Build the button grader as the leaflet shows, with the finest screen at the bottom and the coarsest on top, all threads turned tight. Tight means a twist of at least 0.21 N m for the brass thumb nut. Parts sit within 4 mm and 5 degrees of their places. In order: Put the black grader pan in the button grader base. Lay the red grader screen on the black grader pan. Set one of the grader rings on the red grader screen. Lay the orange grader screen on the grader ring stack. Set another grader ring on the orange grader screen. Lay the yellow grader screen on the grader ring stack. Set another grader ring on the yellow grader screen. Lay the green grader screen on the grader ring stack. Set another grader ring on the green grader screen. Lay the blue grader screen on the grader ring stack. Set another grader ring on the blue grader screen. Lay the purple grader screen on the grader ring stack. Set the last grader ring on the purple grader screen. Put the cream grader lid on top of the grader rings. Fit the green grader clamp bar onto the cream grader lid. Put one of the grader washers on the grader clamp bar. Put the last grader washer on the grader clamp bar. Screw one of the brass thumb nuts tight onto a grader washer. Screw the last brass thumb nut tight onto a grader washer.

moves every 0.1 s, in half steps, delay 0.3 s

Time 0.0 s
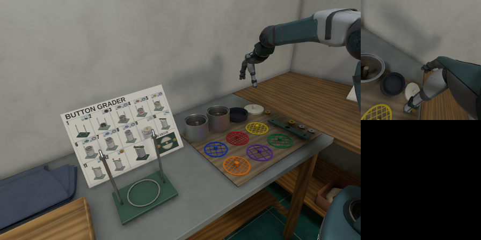C531 R567593475500600500478500597096t515488623i521606624m504606625e597530362

hold
R500496500
R500484500e500484500
R500466500e500466500
R500452500e500454500
R500446500e500454500
R500446500e500456500
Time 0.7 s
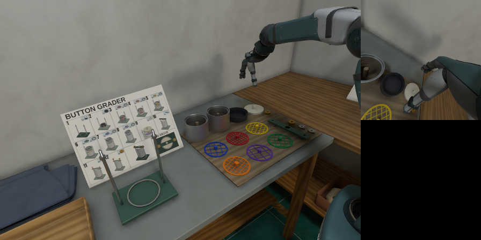C531 R567590475500600500478500597096t515488623i521606624m504606625e597529362

R500454500e500458500
R500460500e500458500
R500460500e500458500
R500460500e500458500
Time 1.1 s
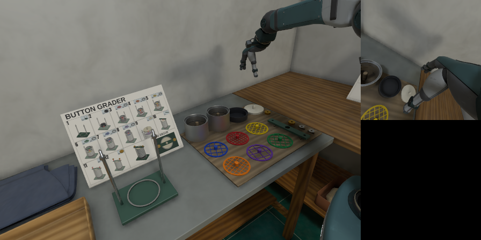C531 R567579475500600500478500597096t515488623i521606624m504606625e597520362

R500460500e500458500
R500464500e500458500
R500474500e500460500
hold
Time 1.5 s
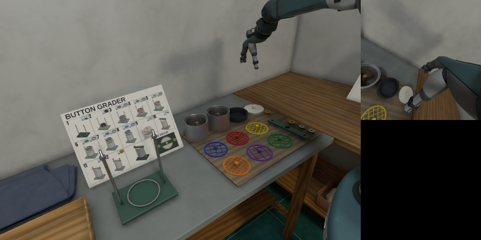C531 R567571475500600500478500597096t515488623i521606624m504606625e597511362

R500498500
hold
hold
hold
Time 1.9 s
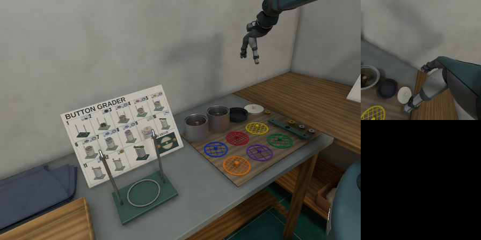C531 R567567475500600500478500597096t515488623i521606624m504606625e597503362

hold
B500500504
B500500510
B500500518
B500500525
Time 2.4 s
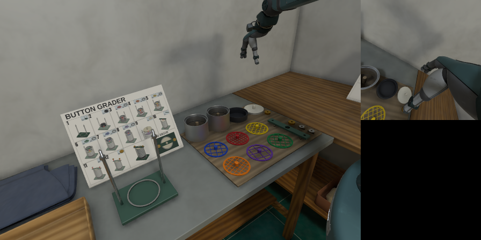C531 R567566475500600500478500597096t515488623i521606624m504606625e597504362

B500500532
R497500499 B500500538
B500500544
B500500550
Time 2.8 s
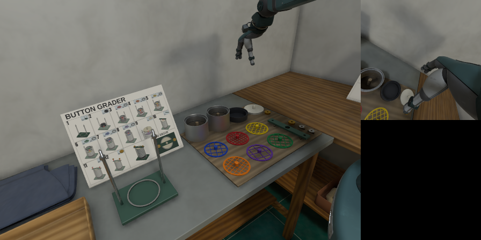C531 R560566473500600500473500596096t515488623i521606624m504606625e595504361

B500500556
B500500562
R499498498 B500500567
B500500571
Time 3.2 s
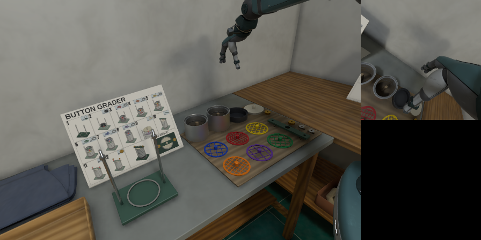C531 R541566464500600500462500592096t515488623i521606624m504606625e589504358

B500500575
B500500578
B500500581
R497500499 B500500584
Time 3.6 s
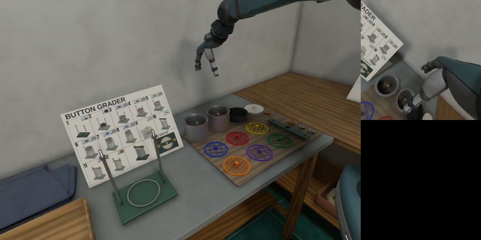C531 R514566447500600500445500583096t515488623i521606624m504606625e581504352

B500500586
B500500588
B500500589
B500500590
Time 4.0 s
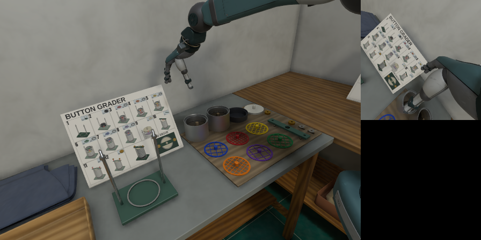C531 R485566420500600500427500568096t515488623i521606624m504606625e573504343

B500500589
B500500588
B500500586
B500500585
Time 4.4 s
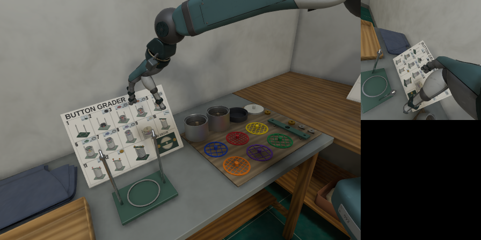C531 R462566383500600500412500547096t515488623i521606624m504606625e567504331

B500500582
B500500579
B500500575
R500500500 B500500571
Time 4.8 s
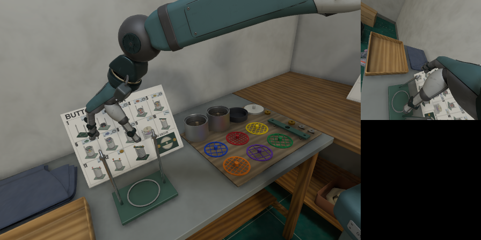C531 R450566343500600500403500524096t515488623i521606624m504606625e564504318

B500500567
B500500562
R500500500 B500500557
B500500550
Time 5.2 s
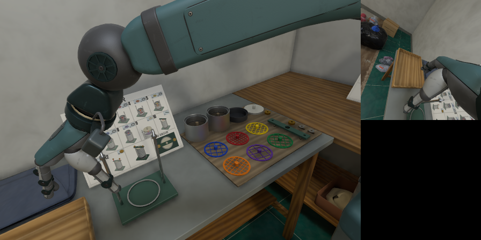C531 R448566305500600500400500502096t515488623i521606624m504606625e565504306

R501500502 B500500545
B500500538
B500500532
B500500525
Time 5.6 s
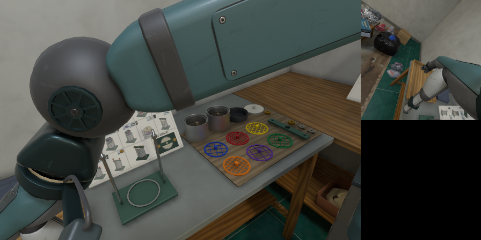C531 R451566277500600500401500485096t515488623i521606624m504606625e567504298

R498500501 B500500519
B500500511
R499500503 B501500504
B510500500
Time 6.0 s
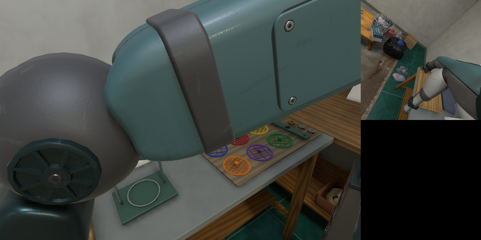C531 R456566262500600500403500476096t515488623i521606624m504606625e568504293

B525500499
B541500500
B552500500
B555500500
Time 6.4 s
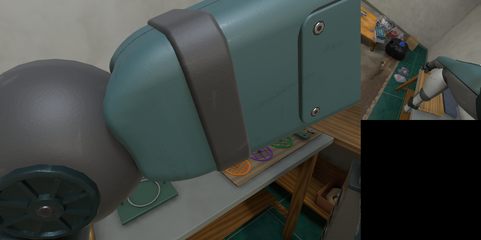C531 R456566259500600500403500474096t515488623i521606624m504606625e568504291

B552500500
B543500500
B529500500
B512500499
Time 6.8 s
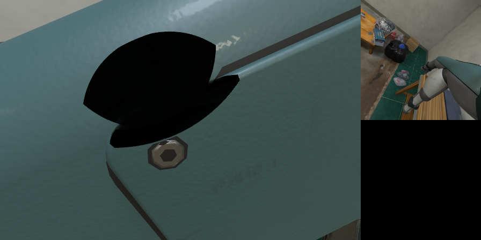C531 R443566243500600500403500474096t515488623i521606624m504606625e555504277

B501500496
B498500490
B499500483
R498502496 B500500475
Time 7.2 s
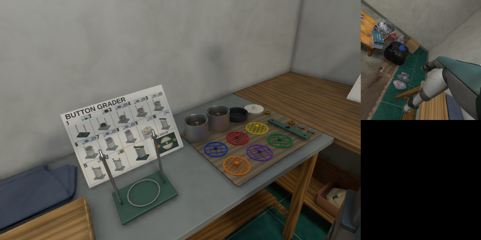C531 R434567233500600501403500474096t515488623i521606624m504606625e547504267

R500500500 B501500468
R501498502 B501500462
R498500501 B500500456
B500500450
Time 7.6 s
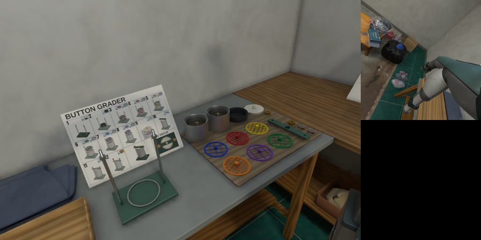C531 R433566241500600500402500478096t515488623i521606624m504606625e546504269

B500500444
R501500502 B500500439
B500500435
B500500430
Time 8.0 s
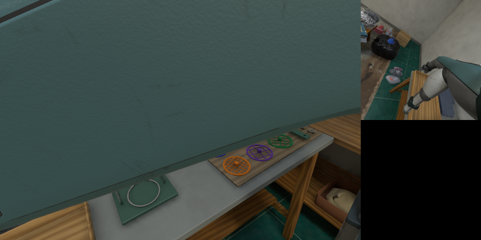C531 R428566261500600500400500491096t515488623i521606624m504606625e544504275

B500500426
R498500501 B500500422
B500500419
R501500502 B500500416
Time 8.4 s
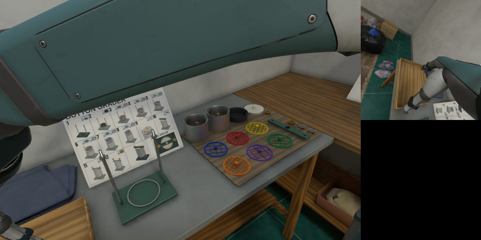C531 R426566293500600501400500509096t515488623i521606624m504606625e543504285

B500500413
B500500412
B500500411
B500500411
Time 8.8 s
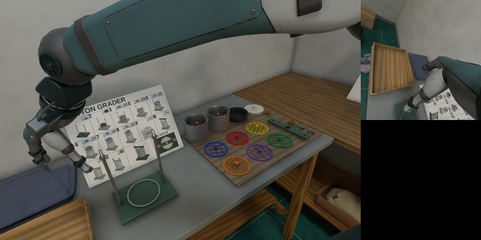C531 R432566332500600501405500532096t515488623i521606624m504606625e543504297

B500500411
B500500412
B500500413
B500500415
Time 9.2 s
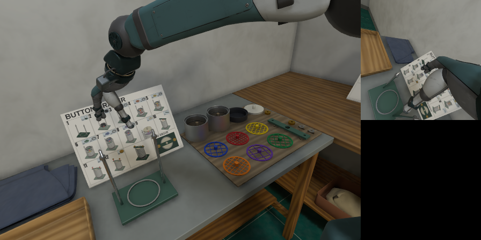C531 R448566372500600500417500555096t515488623i521606624m504606625e547504310

B500500417
B500500420
B500500423
B500500427
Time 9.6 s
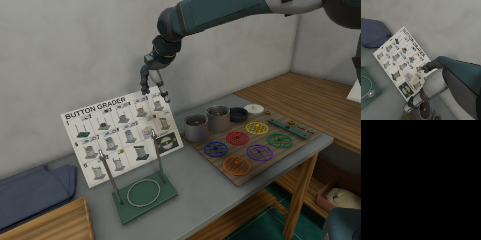C531 R474566406500600500433500574096t515488623i521606624m504606625e554504321

B500500432
B500500437
R500500500 B500500442
B500500447
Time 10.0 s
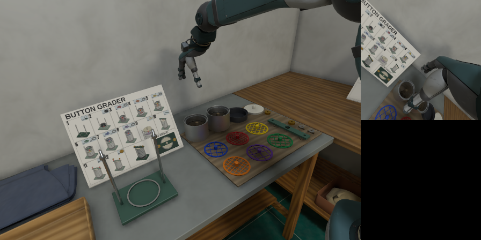C531 R503566430500600500451500587096t515488623i521606624m504606625e562504329

B500500453
R500500500 B500500459
B500500466
B500500473
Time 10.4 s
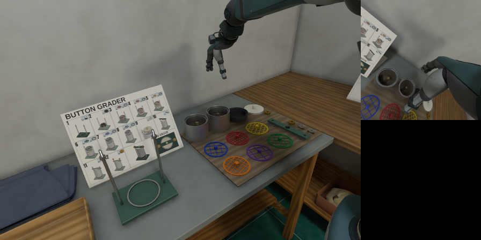C531 R529566443500600500467500594096t515488623i521606624m504606625e570504334

R499498498 B500500479
R497498499 B500500486
R497500499 B500500493
hold
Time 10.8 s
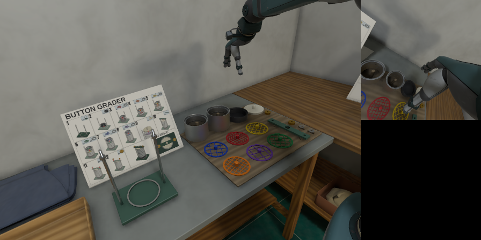C531 R545566449500600500477500597096t515488623i521606624m504606625e575504336

R500500500
hold
hold
hold
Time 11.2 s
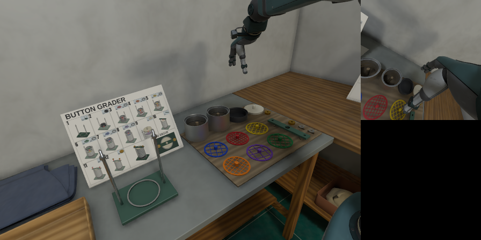C531 R549566450500600500479500598096t515488623i521606624m504606625e576504337

Rt500498500i500503499m500501500
Rt500492496i500510495m500506497
Rt500484491i500517489m500512492
Rt501480487i500520485m500520486
Rt502483487i500516487m500515489
Rt499491492m500511491
Rt500496496m500506495
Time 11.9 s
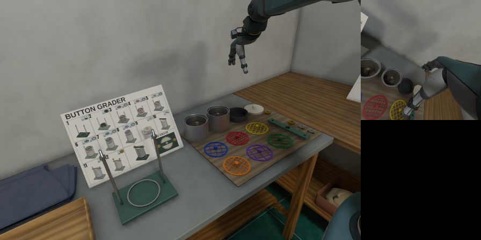C531 R549566450500600500479500598096t515480619i521614621m504612622e576504337

Rt497499499i500501499
Rt500502501i500496503m500498502
R502512504t500509508i500492506m500489509
R502530510t501511508m500492506
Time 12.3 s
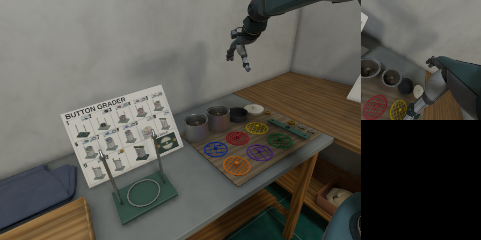C531 R549566450500600500479500598096t515464607i521630608m504629609e576504337

R507556519500502500500t500504504i500494505m500494504
R511576528t500501500i500495503m500497502
R513590534500504500500
R513594538500504500500t500501500i500498501
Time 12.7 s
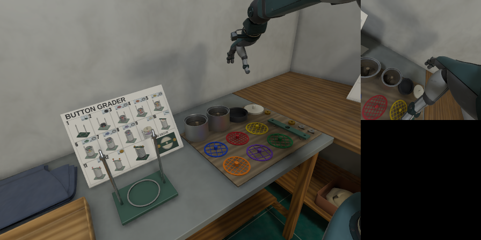C531 R549569451500600500479500598096t515471613i521623613m504622615e576504338

R513594542500504500500t500502501
R514594544500504500500
R513592547t500501501
R514590551503504501500t500499500i500498501m500499501
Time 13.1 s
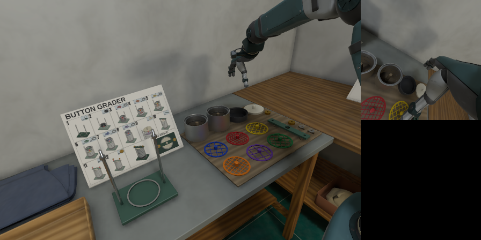C531 R551586458500600500482500598096t515472613i521619616m504619617e575510347

R514588555503504501500t500497498i500500501m500501500
R515586557500504500500t500501500i500501500m500501500
R512580556500504500500t500502501i500501500
R511576552
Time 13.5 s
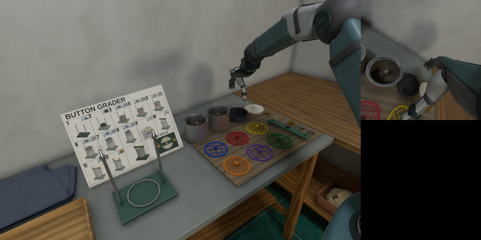C531 R554605468500600500484501599096t515474615i521618616m504619617e574520359

R507562539
R506546522
R502526508
R501510502
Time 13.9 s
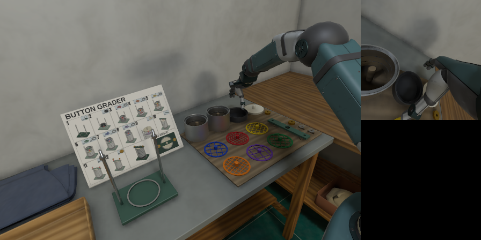C531 R556623479500600499487501599096t515475615i521619616m504620617e574535371

hold
hold
hold
R500500500
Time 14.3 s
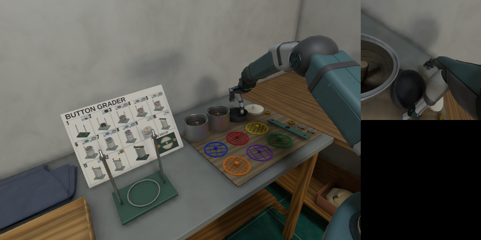C531 R557629482500600500487500599096t515475615i521619616m504620617e574541374

R500504500
R500516500
R499528498
R500538500
R500540500t500503502i500495503m500495503
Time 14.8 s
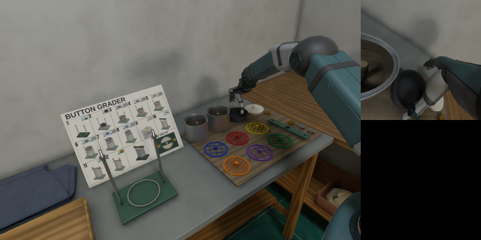C531 R557630482500600500487500599096t515475615i521619616m504620617e574541374

R502536499t500504503i500496502m500498501
R500524500t500501500m500498501
R500514500t500503501i500498501m500497501
Rt500504501i500496502
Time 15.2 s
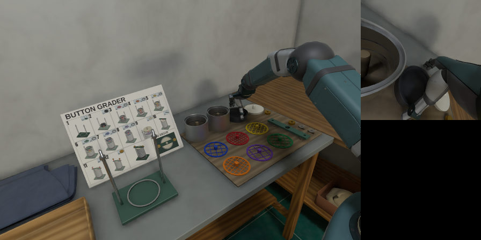C531 R557638482500600500487500599096t515476616i521617618m504618619e574545376

Rt500498499i500500501m500499501
Rt500502502i500496503m500496503
Rt500502502i500496503
Ri500492504m500495503
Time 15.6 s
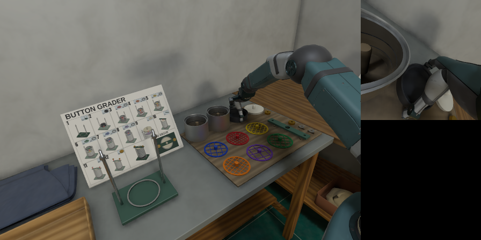C531 R557640482500600500487500599096t515480618i521613620m504615620e574547377

Rt500499499i500497501m500495502
Rt500498498i500497501m500495502
Rm500495502
Rm500496501
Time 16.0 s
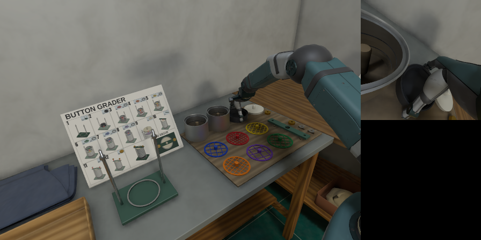C531 R557640482500600500487500599096t515479619i521611622m504610623e574546377

Rm500496500
Rm500495500
Rm500494500
Rt500503501i500497501m500498500
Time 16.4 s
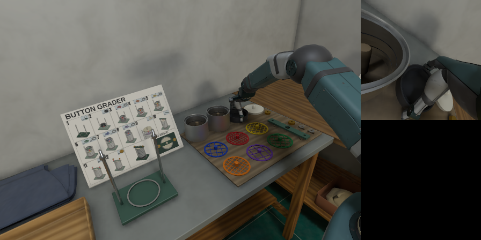C531 R557640482500600500487500599096t515478617i521609623m504604625e574546377

Rt500510504i500492503m500497501
Rt500517506i500488504m500494501
Rt500516505i500487503m500492501
Ri499485504m500490501
Rt499512503
R500502500t498511503m500489501
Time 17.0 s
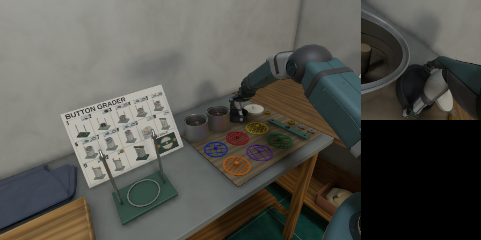C531 R557640482500600500487500599096t516482619i521608623m504603625e574546377

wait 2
R502482499
R500456500
R500424500
R500404500
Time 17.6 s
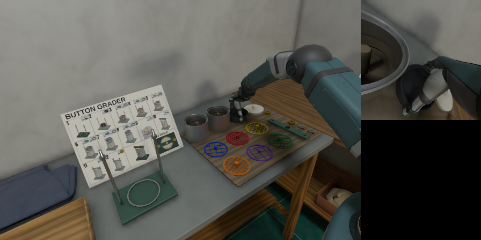C531 R557640482500600499487501599096t515482620i521607623m504603625e574546377

R499406498
R495418494t498511502m501489501
R478430477500496500500
R458434457500494500500
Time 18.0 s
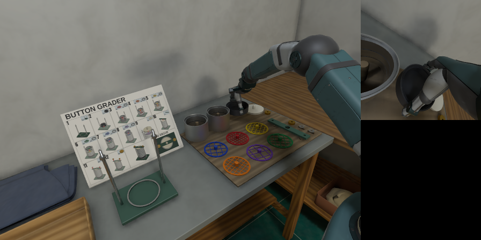C531 R557626482500600500487500599096t516483620i521607623m504604625e574539373

R441438439500490500500
R430442429500488500500
R426450424500486500500t497509502i499484504m501488501
R422454421500484500500
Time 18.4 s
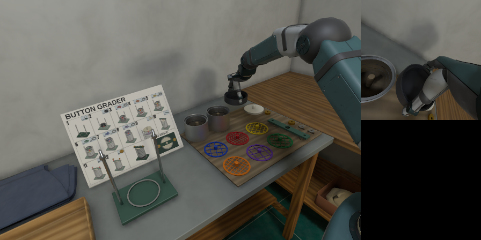C531 R553611478500600500485500599096t516483620i521608623m504604625e573530367

R419458420497484499500
R419460420497484499500
R419462420498482501500
R419462419500482500500
